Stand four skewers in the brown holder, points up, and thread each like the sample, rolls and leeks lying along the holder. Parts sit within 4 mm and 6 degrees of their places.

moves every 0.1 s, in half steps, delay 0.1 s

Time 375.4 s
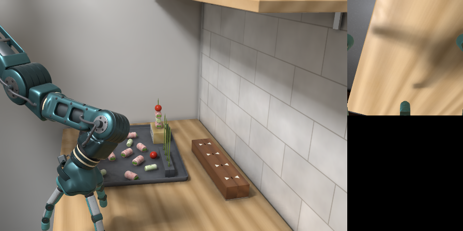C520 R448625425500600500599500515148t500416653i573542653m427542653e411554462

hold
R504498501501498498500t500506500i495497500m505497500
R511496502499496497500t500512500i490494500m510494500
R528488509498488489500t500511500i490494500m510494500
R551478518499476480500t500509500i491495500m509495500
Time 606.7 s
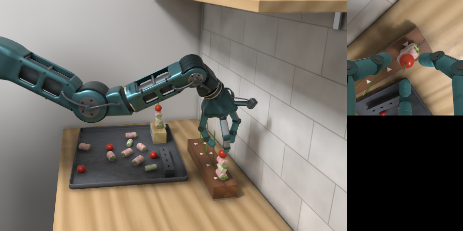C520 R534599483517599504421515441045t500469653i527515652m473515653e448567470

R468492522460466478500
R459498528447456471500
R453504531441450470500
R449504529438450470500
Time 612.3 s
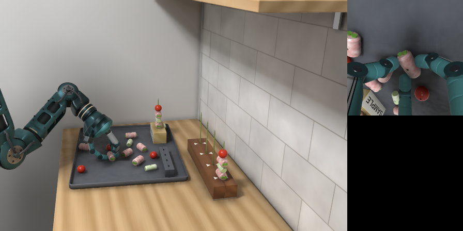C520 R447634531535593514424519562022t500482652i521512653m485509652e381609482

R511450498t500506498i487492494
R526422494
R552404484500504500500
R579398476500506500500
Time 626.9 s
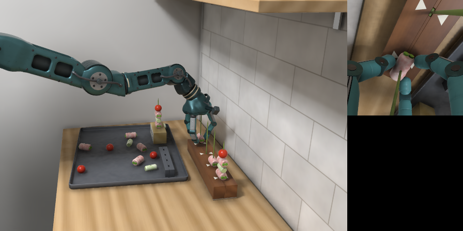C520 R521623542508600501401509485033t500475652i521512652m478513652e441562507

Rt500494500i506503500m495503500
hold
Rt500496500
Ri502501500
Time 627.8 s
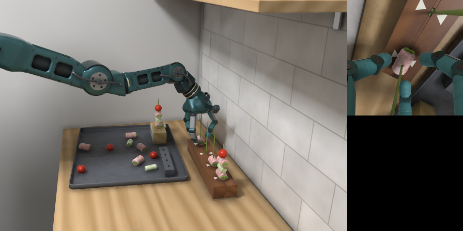C520 R521621542509600502401509485045t500469652i527516652m473516652e441562507

R500416500
R497408501500502500500
R483406503503506499500
R465412505506512499500
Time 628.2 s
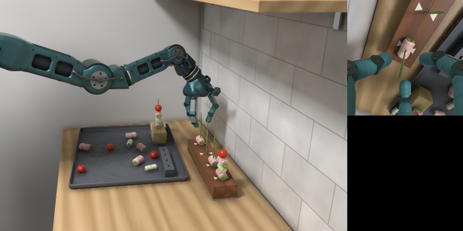C520 R521604542509600502401509486045t500469652i527516652m473516652e442560507

R434440511511522495500
R408472515514530493500
R387524518520538492500
R378564519521542490500
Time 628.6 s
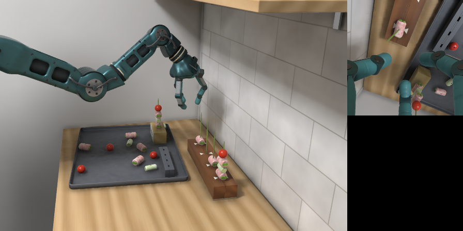C520 R506591545515598509401515505045t500469652i527516652m473516652e430575509

R376590520520542492500
R381596519520542492500
R398594515517536492500
R419584513513528495500
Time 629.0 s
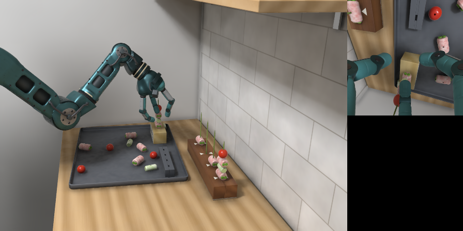C520 R481609549527594519409519537045t500469652i527516652m473516652e407595505

R448560509508518496500
R475534505504508498500
R492516502
hold
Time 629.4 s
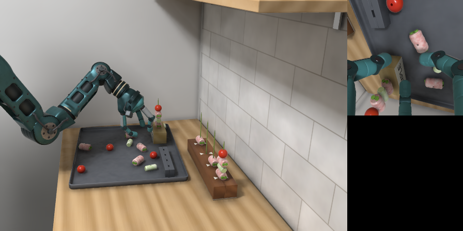C520 R471619551532592521414519548045t500469652i527516652m473516652e400599502

hold
hold
R501508498
R501520496
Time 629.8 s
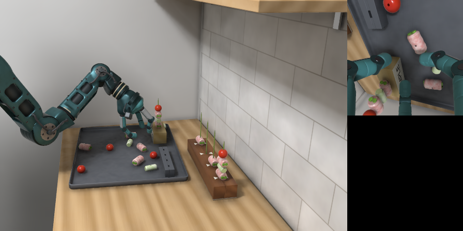C520 R471620551532593521414519548045t500469652i527516652m473516652e400600502

R500530493
R501536491
R503538492
R501536496
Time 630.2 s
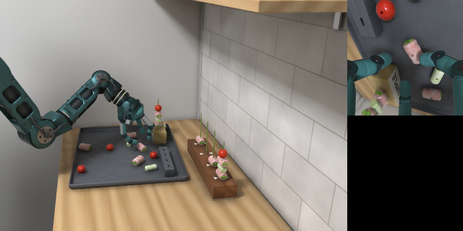C520 R471627549532593520414519548045t500469652i527516652m473516652e399601500

R499530497
R498524499t500503500i498499500m502499500
R500514500499500502500t500508500i493496500m507496500
R500506500t500512500i490494500m510494500
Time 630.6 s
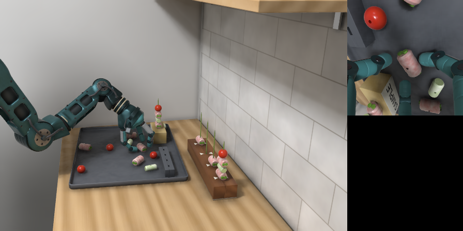C520 R471633549532593520414519548043t500471652i526515652m474515652e397602497

Rt500512500i490494500m510494500
R500502500t500505500i490494500m510494500
Rt500506500i501501500m499501500
Rt500504498i495497497m504498497
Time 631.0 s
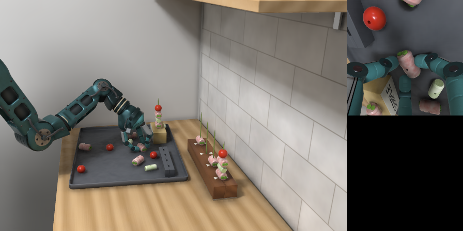C520 R472633549531593520414518548026t500480653i520512654m482510654e397602498

R500502500t500507497i491495495m508496496
R500494500t500509495i486492493m512493494
R500480500t500507497i488493495m509495496
R507452497
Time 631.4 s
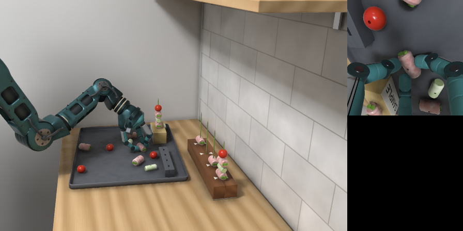C520 R472633549531593520414518548019t500486651i520512653m486508651e397602498

R517428492500502500500
R540412484500506500500
R560406475501512498500t500503498
R580404467501514498500
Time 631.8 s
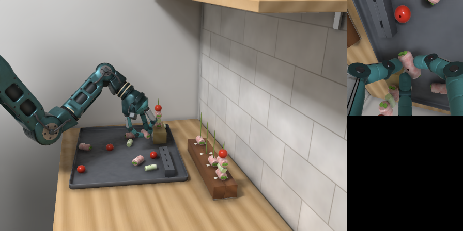C520 R479614546533593519416519552017t500486651i519511653m487507650e406597503

R591404462500516500500
R595404460500518500500
R595408460500518500500
R596426458501518498500
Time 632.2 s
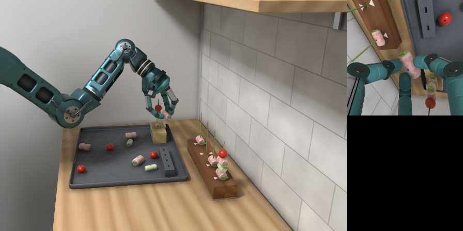C520 R497596538534593516423518561017t500486650i519511653m487507650e419587507

R596448458499516497500
R595472460499516497500
R591490462501516498500t500504498i488493494m506497497
R578502466501514498500
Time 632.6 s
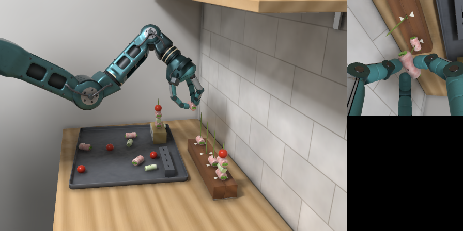C520 R517587529536592511431519570017t500486650i519511653m487507650e434573507

R561508474499512497500
R537516484499508497500
R516522494
R506516499
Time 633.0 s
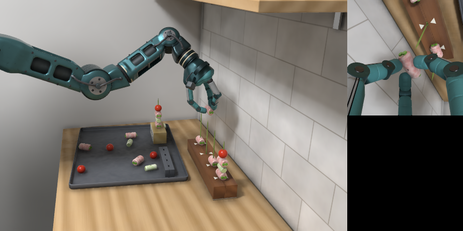C520 R528589524537592509436519574017t500487650i519511652m487507650e441564505

hold
hold
hold
R495504497500504500500
R493506493497506501500
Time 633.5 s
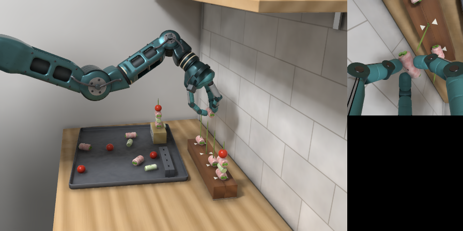C520 R529590524538592509436519575017t500487650i519511652m487507650e441565504

R491506492496506502500
R493506493496506502500
R496506495
R499508497499500502500
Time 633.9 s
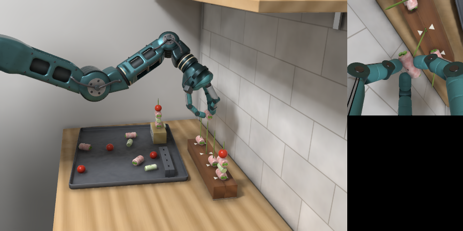C520 R527592522537593505440520577017t500487650i519511652m487507650e440566505

R501508498
R500508500
R498506499
hold
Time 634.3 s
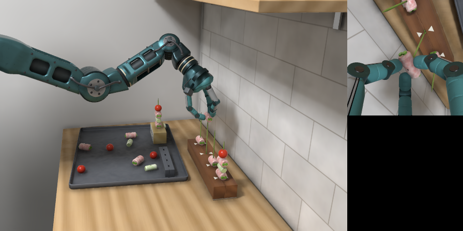C520 R527594522537593505439520577017t500487650i519511652m487507650e440566504

R500500500
hold
R500500500
R500508500
R500522500
R500544500
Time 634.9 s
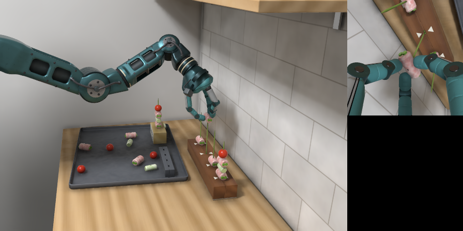C520 R527595522537593505439520577017t500487650i519511652m487507650e440567504

R500562500
R500572500
R500574500
R500574500
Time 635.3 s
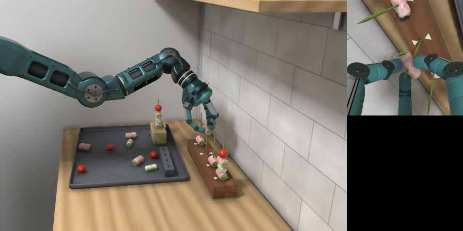C520 R527606522537593505439520577016t500487650i519511652m487507650e438570503

R500570500
R500550500
R500532500
R500516500t500499500i493496497m501499499
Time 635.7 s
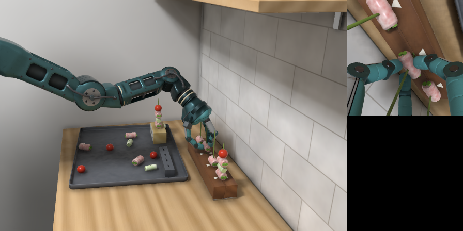C520 R527621522537593505439520577016t500487650i519511652m487507650e437572503

Rt500490501i501501499m493504501
Rt500484502i506504500m487507502
Rt500485502i507504500m487508502
hold
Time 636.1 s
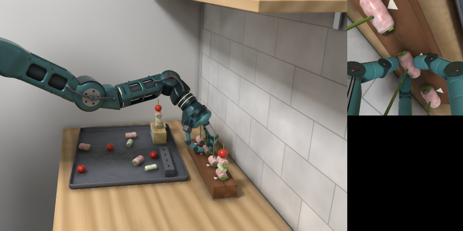C520 R527622522537593505439520577027t500478651i520512652m482510651e437572503

R500500500
Rt500499500m499501500
Rt500501500
Rt500501500
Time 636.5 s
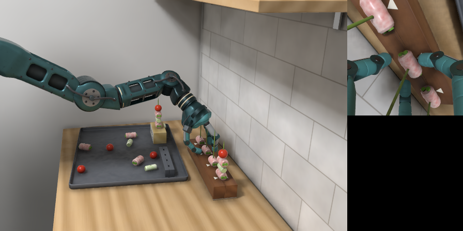C520 R527622522537593505439520577044t500469652i526515652m474515652e437572503

R500498500
R500490500
R500476500
R500446500
R500418500t500502500i498499500m502499500
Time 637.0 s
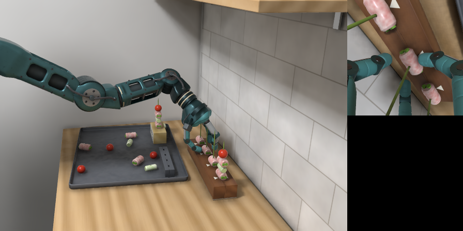C520 R527620522537593505439520577043t500470652i526515652m474515652e437572503

R496402502t500503499i497498499m504498499
R489400505499498502500t500502500i499499500m501499500
R469408518498490503500t500503499i498499499m503498499
R444426532494480506500t500505498i494497498m506496498
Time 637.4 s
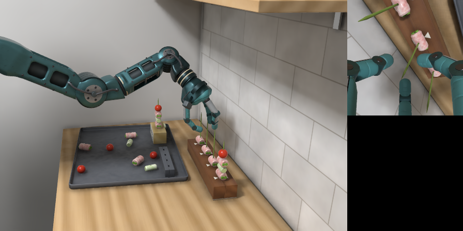C520 R526601523537593505439520576039t500472652i524514652m476514652e438569504

R414454548490472508500t500499501i500500501m500500501
R395482559488466511500m498501501
R383504566487462513500t500497501
R380520566487460513500t500499500
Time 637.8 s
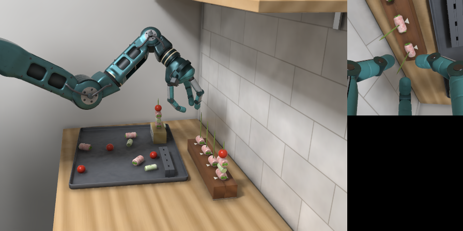C520 R507590534530595506422521559037t500473653i523513652m477513652e429576510

R380550566487460513500
R380578566487460513500
R379598568487460513500
R383602566488462511500
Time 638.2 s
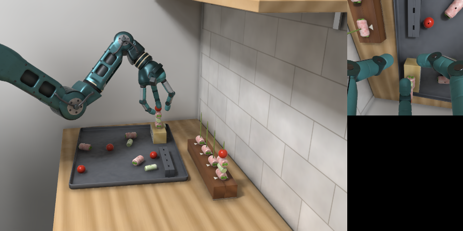C520 R484599546521598504408519535038t500472652i524514653m476514652e417585513

R397602556491466510500
R417594545493472510500
R448566527496482507500
R474536514498492503500
